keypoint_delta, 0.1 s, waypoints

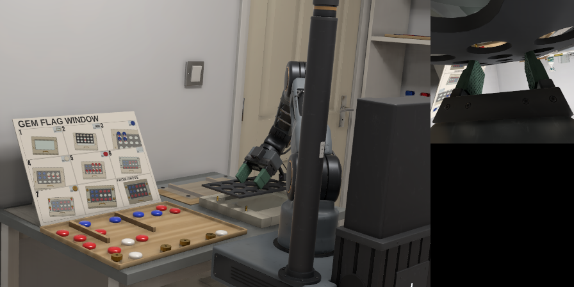R 135 461 1921, -51 70 -49, 69 -1 -73, 65. Base. Camera 561, 1 18 98, 100 -7 0

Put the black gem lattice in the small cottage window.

R507500509504500496497500503 B500500500
